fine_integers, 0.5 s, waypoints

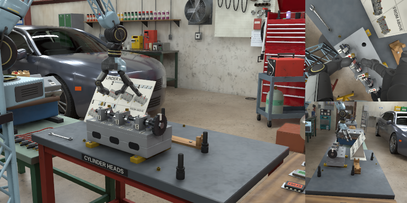R 491 -232 233, -5 7 -100, 63 -77 -8, 24, tips 0 -24 158, 30 125 157, 0 22 160, -30 123 159. Camera -809 -1011 524, 89 39 -21, 40 -92 0
49073,-23213,23300,-28836,-10276,385,2352,0,-2449,15820,3034,12472,15695,0,2234,16042,-3034,12284,15872

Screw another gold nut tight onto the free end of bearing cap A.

60174,-24561,30237,-29509,-8855,394,2351,0,-2466,15808,3034,12380,15704,0,2254,16035,-3034,12505,15660
